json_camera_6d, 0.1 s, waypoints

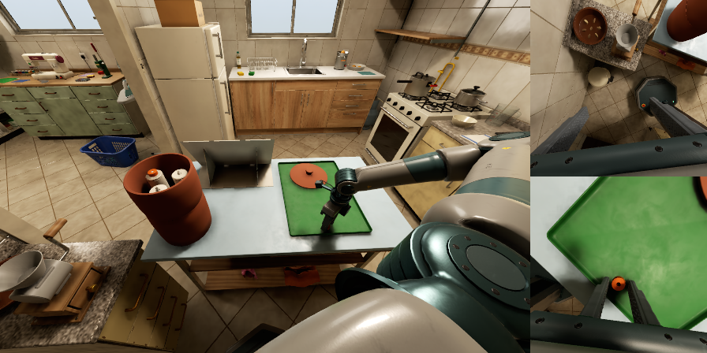R 265 205 751, 0 73 68, 74 -46 49, 40. L -575 177 83, 0 73 68, 86 -35 37, 128. Base. Head -31 43. Camera 687, 0 -73 -68
{"right": {"position": [0.265, 0.205, 0.751], "rotation": [-0.676, -0.505, 0.537, 0.737, -0.461, 0.494], "gripper": 0.040}, "left": {"position": [-0.575, 0.177, 0.083], "rotation": [-0.513, -0.587, 0.627, 0.858, -0.351, 0.374], "gripper": 0.128}, "base": [0.000, 0.000, 0.000], "head": [-0.538, 0.752]}

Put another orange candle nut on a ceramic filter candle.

{"right": {"position": [0.265, 0.208, 0.755], "rotation": [-0.676, -0.503, 0.539, 0.737, -0.457, 0.498], "gripper": 0.040}, "left": {"position": [-0.575, 0.178, 0.083], "rotation": [-0.513, -0.587, 0.626, 0.858, -0.351, 0.375], "gripper": 0.128}, "base": [0.000, 0.000, 0.000], "head": [-0.533, 0.750]}
